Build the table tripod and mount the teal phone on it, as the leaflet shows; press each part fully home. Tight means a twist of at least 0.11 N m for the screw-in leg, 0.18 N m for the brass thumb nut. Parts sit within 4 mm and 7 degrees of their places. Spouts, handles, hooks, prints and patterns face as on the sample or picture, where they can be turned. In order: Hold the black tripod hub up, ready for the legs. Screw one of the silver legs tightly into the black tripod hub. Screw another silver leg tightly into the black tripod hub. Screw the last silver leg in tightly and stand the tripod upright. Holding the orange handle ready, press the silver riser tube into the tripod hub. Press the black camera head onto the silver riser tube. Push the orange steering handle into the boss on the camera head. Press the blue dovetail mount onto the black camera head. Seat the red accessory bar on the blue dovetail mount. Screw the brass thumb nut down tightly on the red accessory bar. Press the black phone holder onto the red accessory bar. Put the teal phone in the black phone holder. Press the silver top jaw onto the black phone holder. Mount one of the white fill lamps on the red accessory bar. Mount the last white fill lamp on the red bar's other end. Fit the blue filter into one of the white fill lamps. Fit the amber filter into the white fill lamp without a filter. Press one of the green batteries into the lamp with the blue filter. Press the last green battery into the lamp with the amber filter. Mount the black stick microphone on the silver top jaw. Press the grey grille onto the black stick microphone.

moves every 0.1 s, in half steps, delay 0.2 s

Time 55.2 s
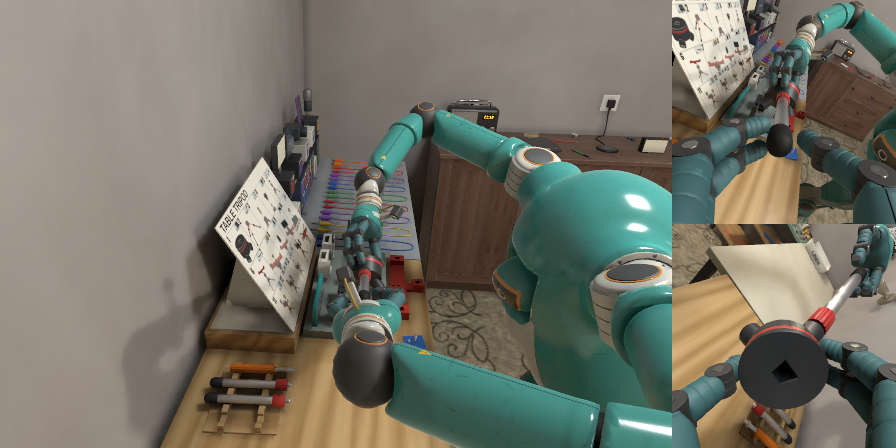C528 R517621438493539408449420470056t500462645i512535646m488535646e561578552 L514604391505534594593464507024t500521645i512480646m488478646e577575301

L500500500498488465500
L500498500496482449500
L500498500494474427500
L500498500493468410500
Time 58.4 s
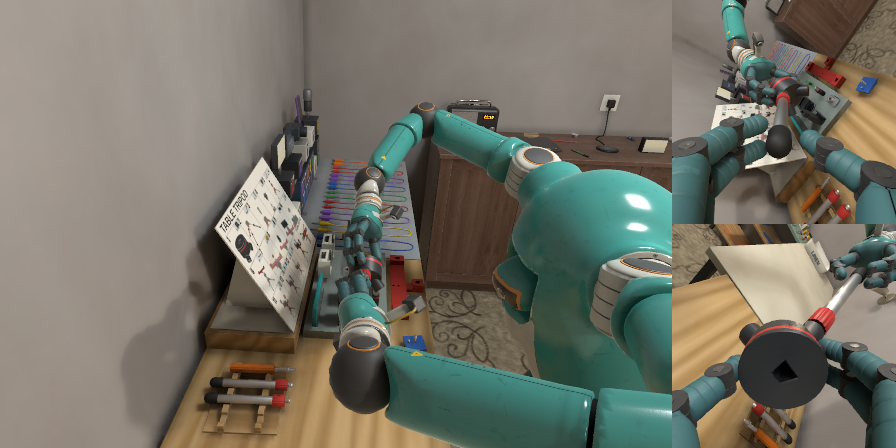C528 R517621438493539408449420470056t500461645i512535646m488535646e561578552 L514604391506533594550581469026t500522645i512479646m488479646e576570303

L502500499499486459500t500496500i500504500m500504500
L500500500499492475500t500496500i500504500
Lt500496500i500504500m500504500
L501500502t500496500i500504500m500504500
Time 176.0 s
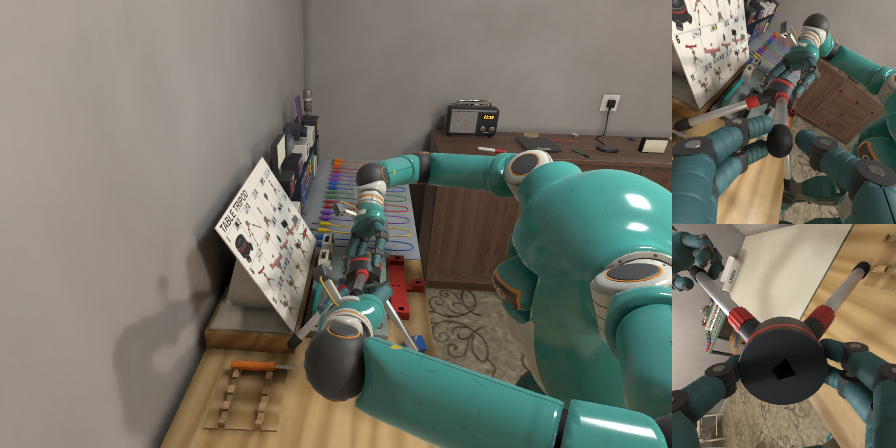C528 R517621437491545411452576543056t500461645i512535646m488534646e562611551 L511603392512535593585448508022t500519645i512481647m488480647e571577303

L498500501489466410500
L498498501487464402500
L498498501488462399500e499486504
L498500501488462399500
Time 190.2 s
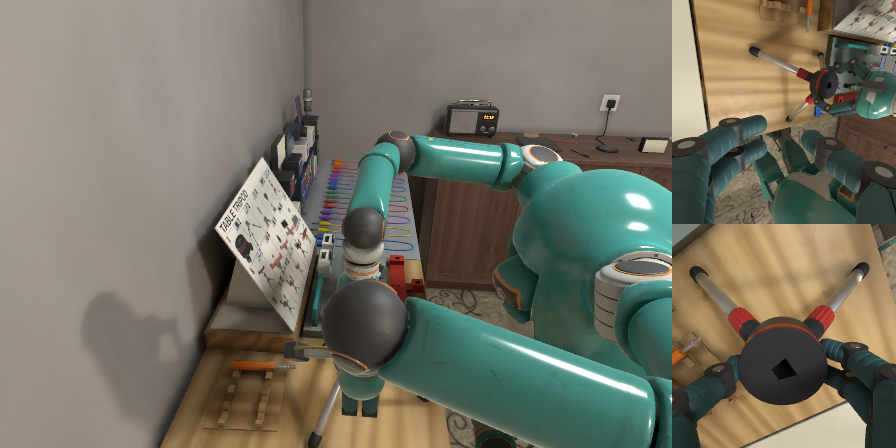C528 R514646414499600495584498446056t500461645i512535646m488534646e534580489 L511608359504582557507443582028t500523645i512478647m488478647e579570302

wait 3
R499500498t500525494i500481496m500481495
Rt500504500i500497500m500497500
Rt500499500i500501500m500501500
R500500500t500498500i500502500m500502500
Rt500497500i500503500m500503500
Rt500495500i500506500m500508500
Rt500488500i500513500m500514500
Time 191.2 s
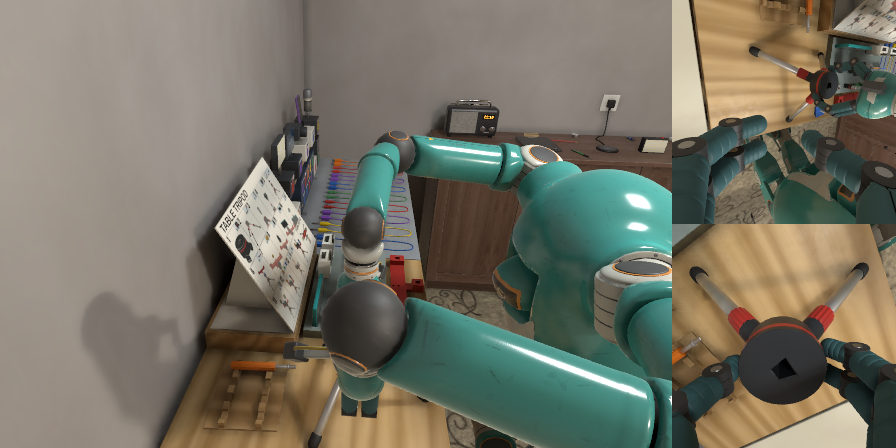C528 R514646414499600495584498446061t500458645i512538646m488536646e534580489 L511608359504582557507443582028t500523645i512478647m488478647e579570302

Rt500492500i500510500m500511500
Rt500496500
Rm500502500
hold
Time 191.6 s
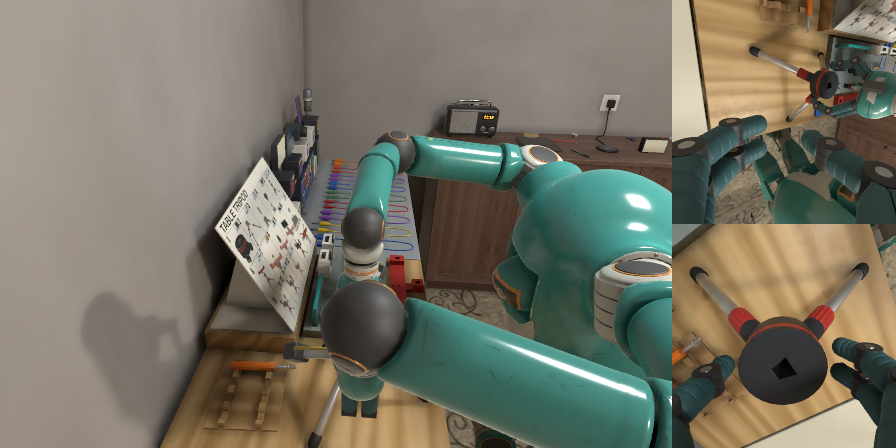C528 R513646414499600495584498446080t500450645i512547647m488547646e534580489 L511608359504582557507443582028t500523645i512478647m488478647e579570302

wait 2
R500480500 L490510515
R499458504t500505500i500495500m500495500 L478522531498500501500
R498442521t500513500i500488500m500487500 L465534552494498502500
R497440542502496499500i500488500 L454544567489498505500
R497460569502488499500i500488500m500488500 L449550577483498507500
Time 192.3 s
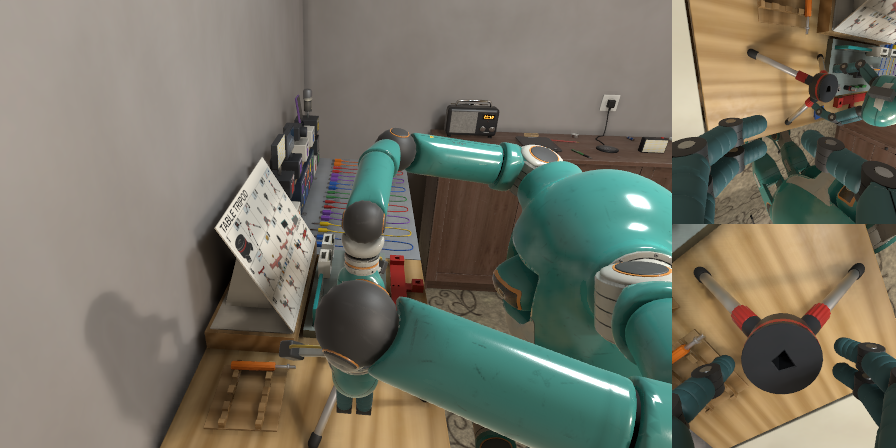C528 R513641414499600495584498447081t500450645i512549646m488548646e534577490 L509610362504582557507443582028t500523645i512478647m488478647e576571302

R497488592501478498500t500509500i500489500m500489500 L449550577481496507500
R495504601501472498500t500504500i500497500m500497500 L448550579480494510500
R496508595502466499500t500517497i500489498m500488498 L449548577478494510500e429506551
R496510590502464499500t500504500i500497500m500497500 L450548574478494510500e428504562
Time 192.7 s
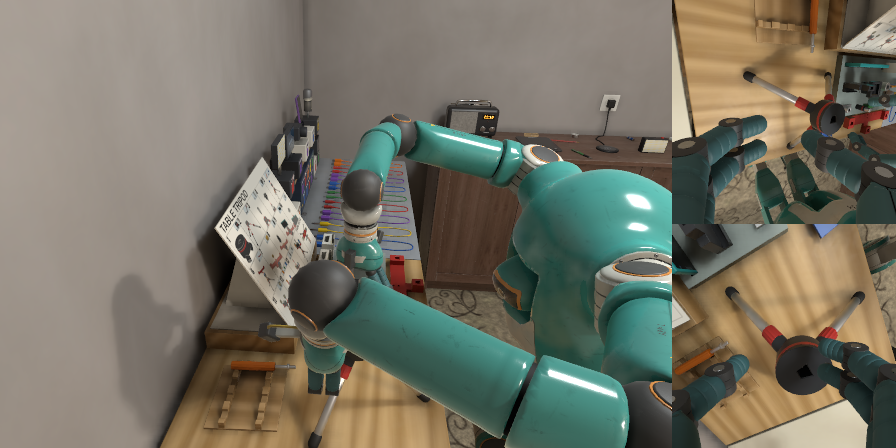C528 R513633428500600496589499454054t500463645i512535646m488534646e536573502 L499621377500588548507452588028t500523645i512478647m488478647e562574309

R496512590504464499500t500512497i500489498m500490498 L448548575478494510500e430508568
R497514592504464499500t500496501i500501501m500502501 L449552577478496510500e432508575
R497516592503464497500 L450554574476496511500
R496514590501466498500 L448550575478496510500
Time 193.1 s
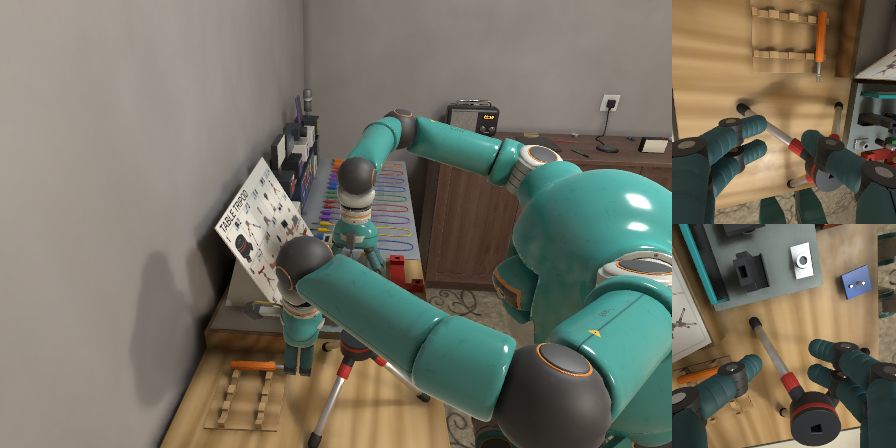C528 R512635448501600498598499478037t500473644i512527646m488527646e540575520 L488631394492594533506467594028t500523645i512478647m488478647e546576322

R496516590502464499500 L450552574478494510500
R495518591502464499500 L450552574478494510500
R496518590501464498500 L450554574478496510500
R496520590501464498500 L451558570482496509500
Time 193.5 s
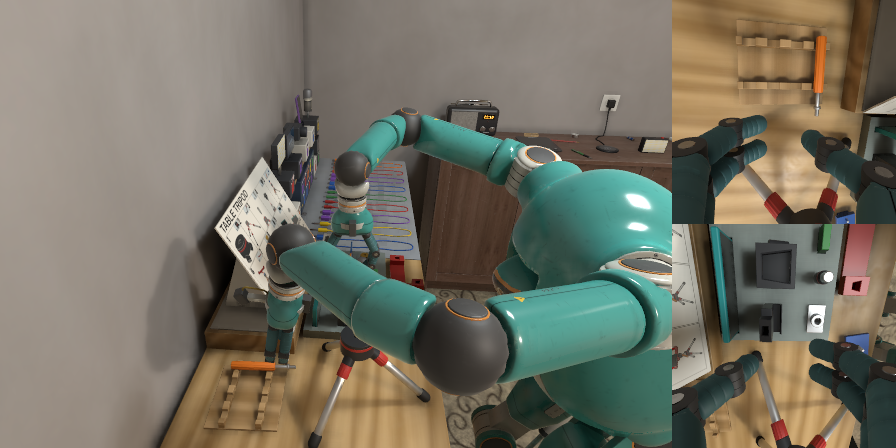C528 R511638468502600500600498504041t500470645i512529646m488529646e546577534 L477643409485597517505484599028t500523645i512478647m488478647e533579342

R496522588501464498500e538506547 L451560568486496508500
R496526590501468498500e540506545 L458558556491498505500
R496530588502474499500e541506542 L467556538495500504500
R497536576502484499500 L478546519
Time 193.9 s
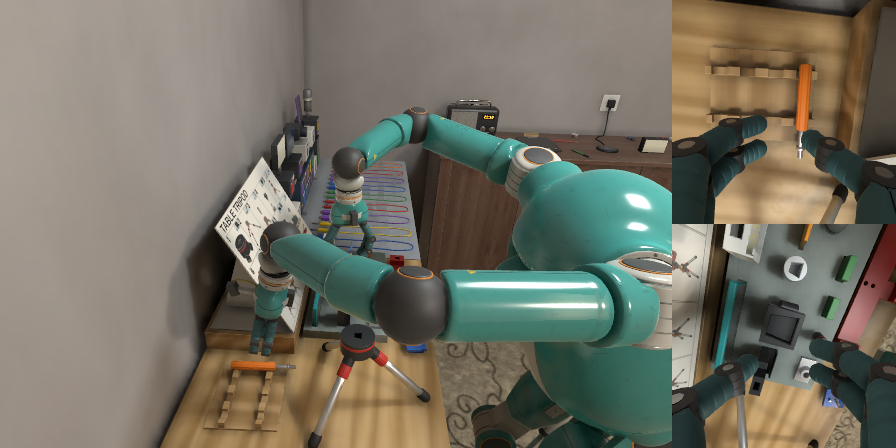C528 R510643487504600501595496530042t500470645i512529647m488529646e555580546 L466655425479598503503498600028t500523645i512478647m488478647e525586366

R499542556502492499500 L490534507
R500542531500496500500 L496520499500500500500
R498532509 L498506499
R498518501
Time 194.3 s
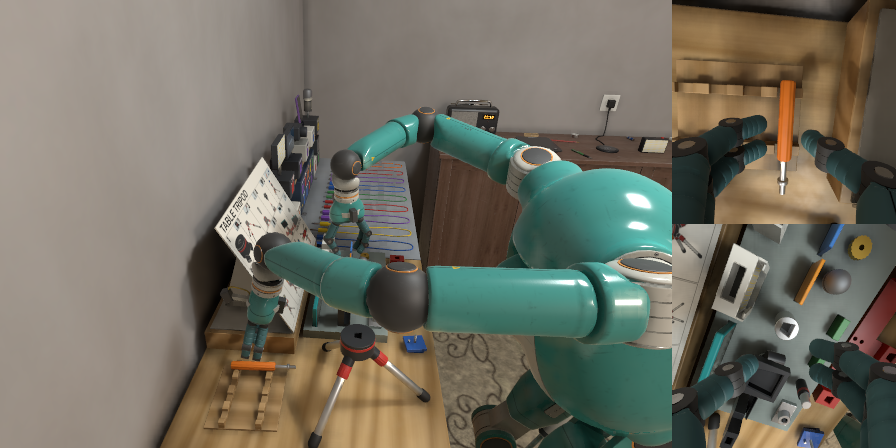C528 R510651504504600503590495543042t500470645i512529647m488529646e562582553 L461665430477597501503500600028t500523645i512478647m488478647e525593376

hold
hold
hold
L497516503
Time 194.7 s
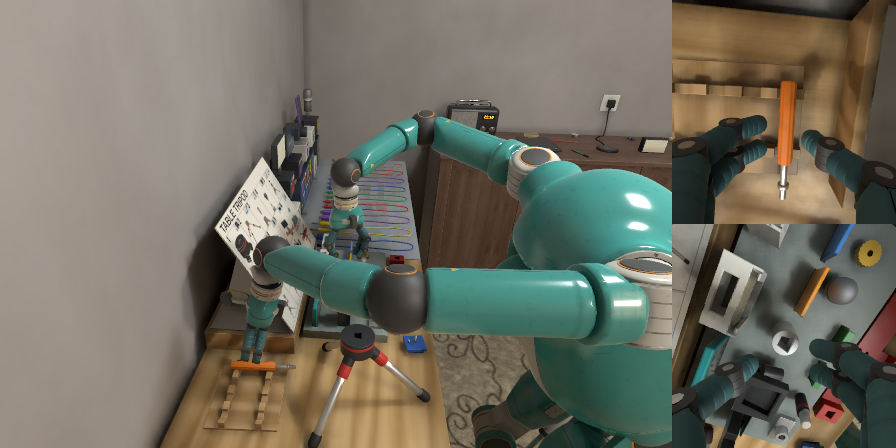C528 R510655505504600502590495543042t500470645i512529647m488529646e562584554 L461666430477597500503500600028t500523645i512478647m488478647e525593377

L491534505
L491544505
L490540501
L492534500
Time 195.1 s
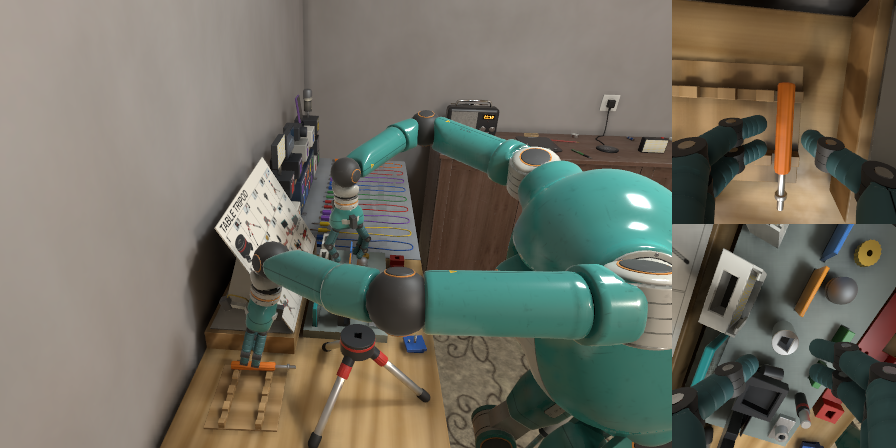C528 R510655505504600502590495543042t500470645i512529647m488529646e562584554 L460671431477597501503500600028t500523645i512478647m488478647e525596379

L494526500
L498516499
hold
L500500500
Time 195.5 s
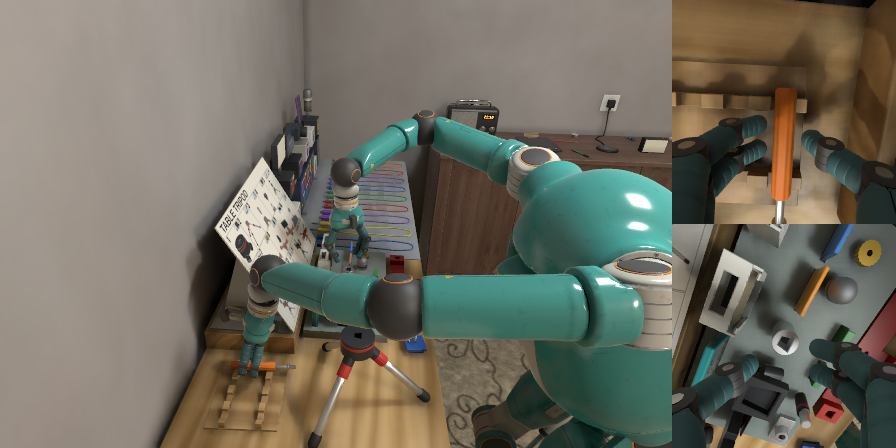C528 R510655505504600502590495543042t500470645i512529647m488529646e562584554 L458677431478597500502500600028t500523645i512478647m488478647e526601382

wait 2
L498498501500502500500
hold
L498498501
Lt500496500i500504500m500505500
